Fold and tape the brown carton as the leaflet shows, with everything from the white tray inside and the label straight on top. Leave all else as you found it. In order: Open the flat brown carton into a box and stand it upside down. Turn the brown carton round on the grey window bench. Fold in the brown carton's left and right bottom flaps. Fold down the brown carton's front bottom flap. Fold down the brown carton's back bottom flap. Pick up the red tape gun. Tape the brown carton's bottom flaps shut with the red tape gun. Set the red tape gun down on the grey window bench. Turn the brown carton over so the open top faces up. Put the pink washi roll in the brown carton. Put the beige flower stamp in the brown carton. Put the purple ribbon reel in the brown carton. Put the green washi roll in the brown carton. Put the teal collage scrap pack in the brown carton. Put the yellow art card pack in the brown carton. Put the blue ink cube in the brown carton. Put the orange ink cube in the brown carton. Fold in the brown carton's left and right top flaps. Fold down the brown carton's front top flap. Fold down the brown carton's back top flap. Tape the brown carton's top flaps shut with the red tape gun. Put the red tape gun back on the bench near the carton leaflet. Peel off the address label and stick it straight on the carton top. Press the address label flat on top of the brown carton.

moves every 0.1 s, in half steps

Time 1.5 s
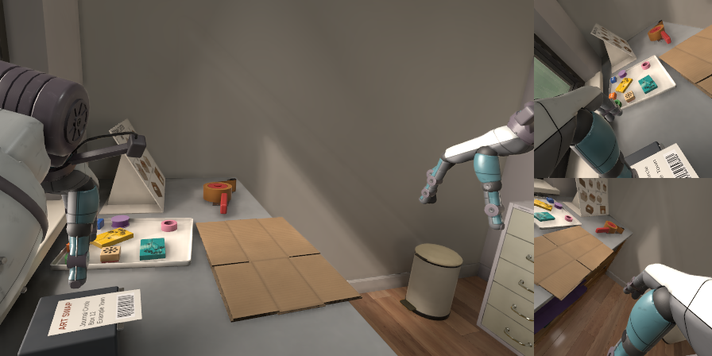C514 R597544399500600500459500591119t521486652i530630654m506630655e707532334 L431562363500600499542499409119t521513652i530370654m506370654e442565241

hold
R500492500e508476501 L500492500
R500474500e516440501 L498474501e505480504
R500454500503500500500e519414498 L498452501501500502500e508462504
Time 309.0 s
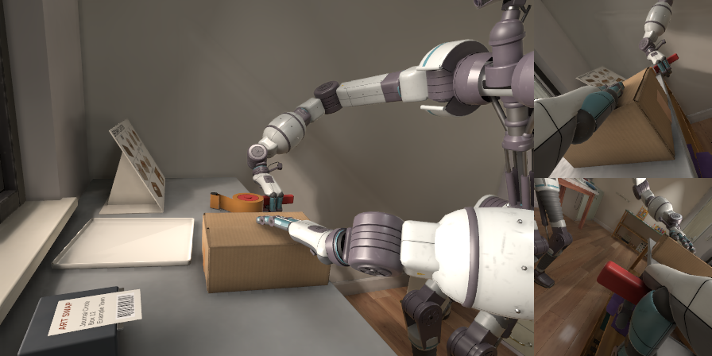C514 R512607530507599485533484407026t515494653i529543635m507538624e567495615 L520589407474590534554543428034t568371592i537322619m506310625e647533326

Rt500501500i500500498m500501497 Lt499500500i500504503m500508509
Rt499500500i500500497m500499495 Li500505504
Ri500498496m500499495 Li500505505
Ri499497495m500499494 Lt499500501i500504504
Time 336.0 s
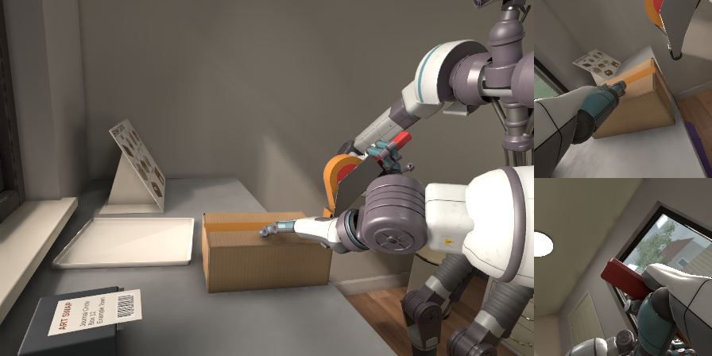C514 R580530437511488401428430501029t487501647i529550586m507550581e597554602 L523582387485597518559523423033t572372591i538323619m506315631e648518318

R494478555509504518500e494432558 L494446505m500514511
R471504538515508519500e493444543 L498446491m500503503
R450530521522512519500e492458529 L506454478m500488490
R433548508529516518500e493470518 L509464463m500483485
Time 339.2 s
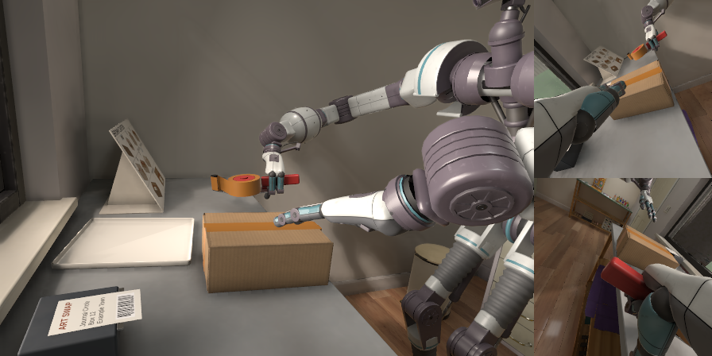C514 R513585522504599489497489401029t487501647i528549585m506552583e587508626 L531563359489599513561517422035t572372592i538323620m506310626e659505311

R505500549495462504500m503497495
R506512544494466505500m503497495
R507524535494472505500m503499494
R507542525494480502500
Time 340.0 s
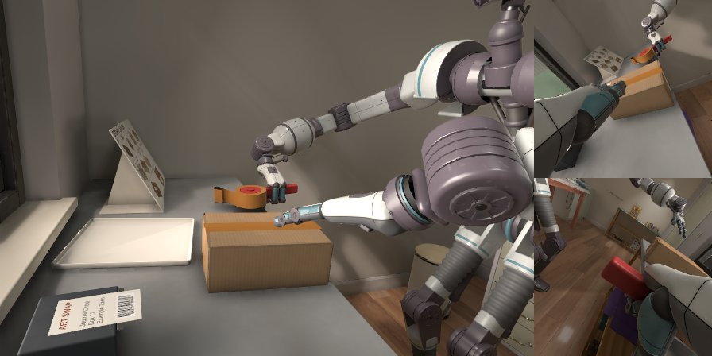C514 R514599534507599485527484405026t484502646i529548583m509549579e587517622 L530563359489599513561517422035t572372592i538323620m506310626e659505311

R500550500
R500528500
hold
hold
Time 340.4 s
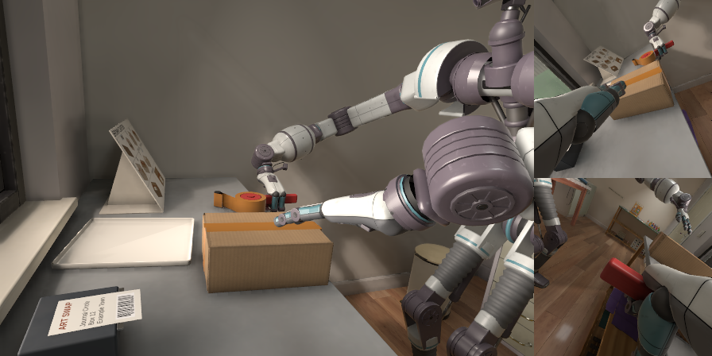C514 R514607534505599485527484405026t484502646i529548583m509549578e587520621 L531563359489599513561517422035t572372592i538323620m506310626e659505311

R501502502
hold
hold
L501500502
hold
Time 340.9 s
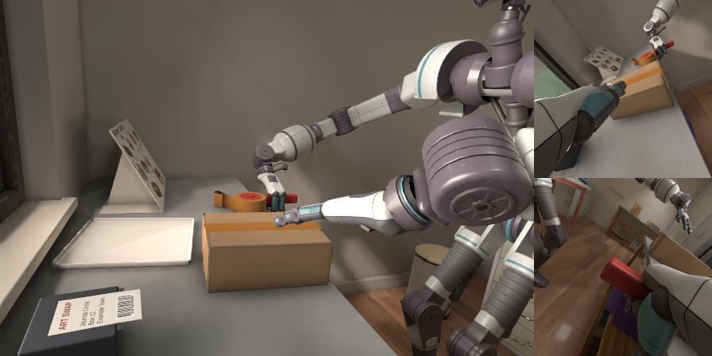C514 R514607534504599484527484405026t484502646i529548583m509550578e588520621 L531563359489599513561517422035t572372592i538323620m506310626e659506311

hold
hold
R500502500499500496500t501499500i500500502m499500503
Rt509495502i500494524m499497513
R500502500t515491504i502518560m498512549
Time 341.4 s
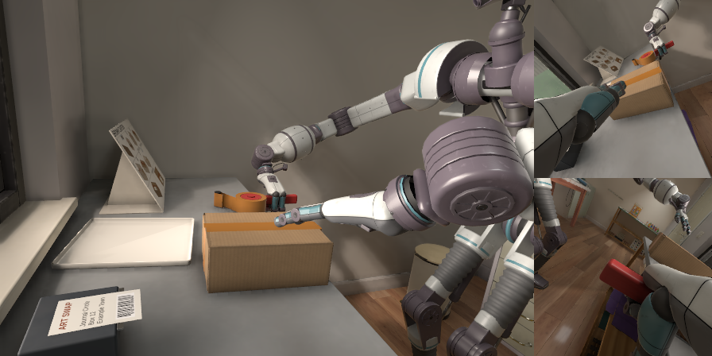C514 R514607534505599484527483405025t487500647i528545591m508547582e588521621 L531563359489599513561517422035t572372592i538323620m506310626e659506311

Rt529488505i504564567m498554570
Rt523490503i503577542m497579557
Ri499562508m499559525
Rt510497500
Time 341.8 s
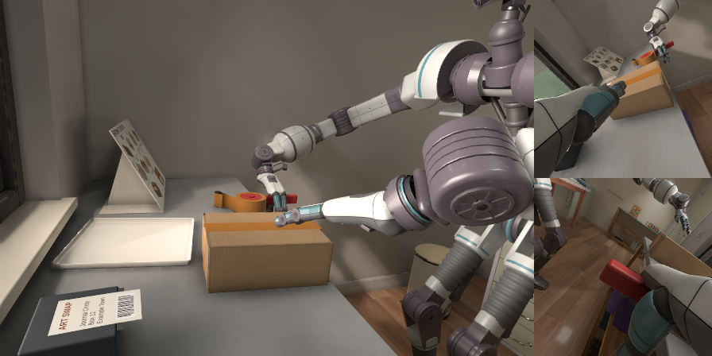C514 R514607534506598484527483405113t516487652i531623655m506619655e587521621 L531563359489599513561517422035t572372592i538323620m506310626e659506311

Ri498512497m500514499
hold
Rm500508500
hold
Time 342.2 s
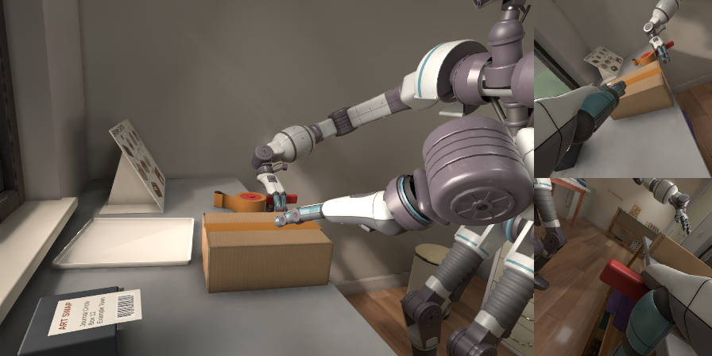C514 R514607534506598484527483405119t522486652i530630653m506630654e587521621 L531563359489599513561517422035t572372592i538323620m506310626e659506311

R499470498
R500424497
R499392496
R498388494e499442521
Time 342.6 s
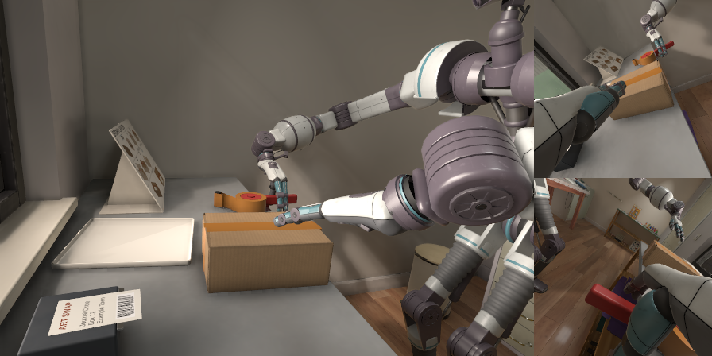C514 R514591533506599484527483405119t522486652i530630653m506630655e588514624 L531563359489599513561517422035t572372592i538323620m506310626e659505311

R489400489503500500500
R474414482506500501500
R453436468510498503500
R434450457514496505500
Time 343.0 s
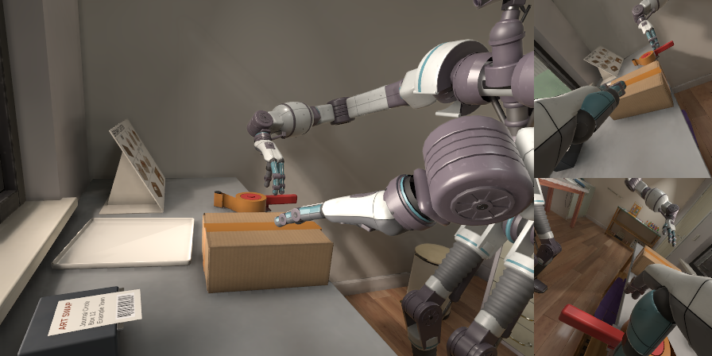C514 R508574528504599490528489405119t522486652i530630653m506630655e584509623 L531563359489599513561517422035t572372592i538323620m506310626e659505311

R419464447515494506500
R411474443518494507500
R433484456514496505500
R469492479
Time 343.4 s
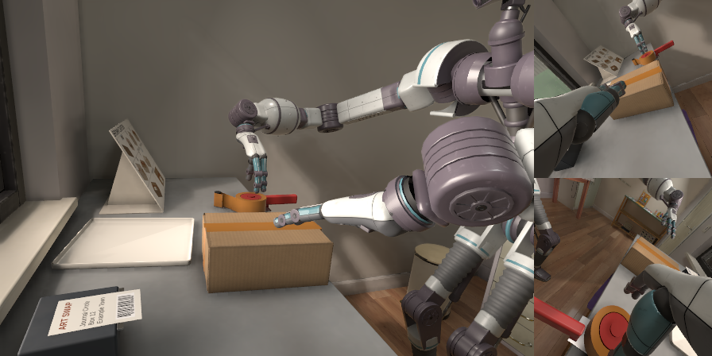C514 R492570519501600499532499405119t522486652i530630653m506630655e569517608 L530563359490599513561517422035t572372592i538323620m506310626e659505311

R494500499502500503500
hold
hold
hold
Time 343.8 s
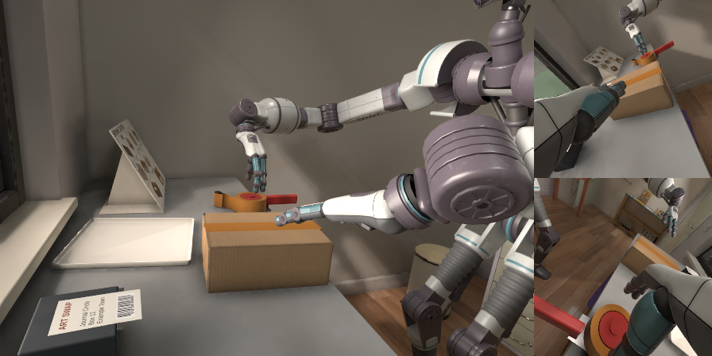C514 R493570520500600500532500405119t522486652i530630653m506630655e568517608 L531563359489599513561517422035t572372592i538323620m506310626e659505311

hold
hold
hold
hold
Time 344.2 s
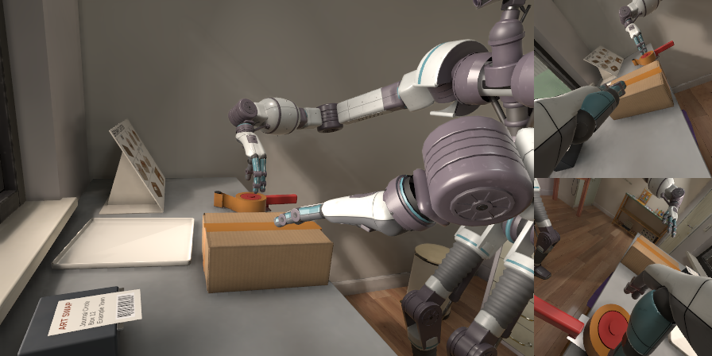C514 R493570519500600500532500405119t522486652i530630653m506630655e568517608 L531563359489599513561517422035t572372592i538323620m506310626e659505311

hold
R500524497e499502498
R500546497500498500500
R500556497
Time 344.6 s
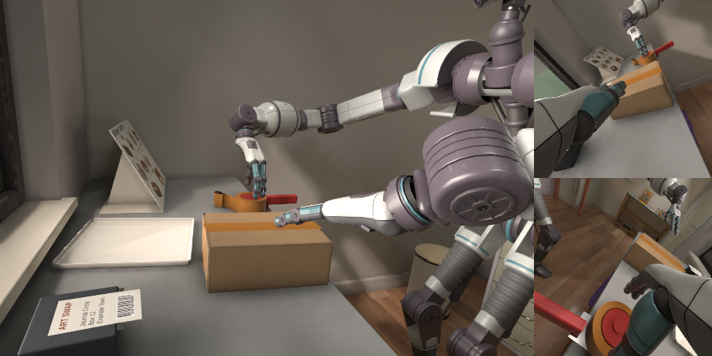C514 R493576519500600500533500405119t522486652i530630653m506630655e568518607 L531563359489599513561517422035t572372592i538323620m506310626e659506311

R499554498500498500500
R500554500
R500552500
R500534500
